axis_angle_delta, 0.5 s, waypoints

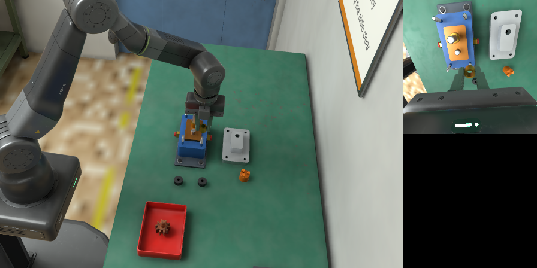R 531 247 139, 0 -1 -100, 100 5 0, 23. Base. Camera 591 -696 1175, -4 66 -75, 99 14 6

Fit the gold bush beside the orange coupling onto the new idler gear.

position: -3.1 2.9 -3.3; rotation: 0.69 0.20 0.70 0.7; gripper: 0.0
base: 0.0 0.0 0.0
